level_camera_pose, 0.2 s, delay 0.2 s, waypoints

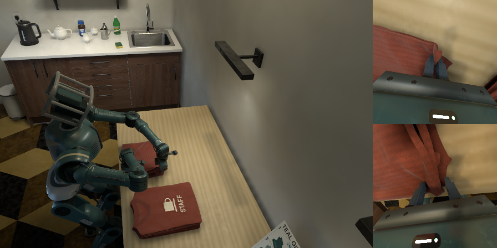R -278 1283 1082, -1 99 13, 24 13 -96, 48. L -91 1294 1148, -4 99 16, 23 16 -96, 8. Base. Camera 1318, 3 62 78, 100 -5 0
R430821520499599513524513404048 L477824537496599516523516404008 B500500500

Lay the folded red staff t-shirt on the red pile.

R432822521494595531523532408048 L477824537497599515523515404004
